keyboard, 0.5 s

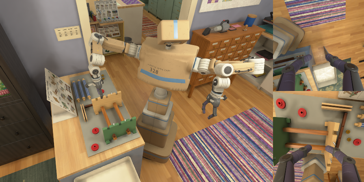R -244 857 853, 4 100 0, -47 2 88, 34, tips 0 -25 146, 0 25 146. L 469 795 639, -6 99 -16, 26 -14 -96, 34, tips 0 26 146, 0 -25 147. Base. Camera 1116, 2 69 73, 100 -3 0

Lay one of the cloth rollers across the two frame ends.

R> d3 f1 s7 L> d3 f4 s8 B -15 -17 -4.6
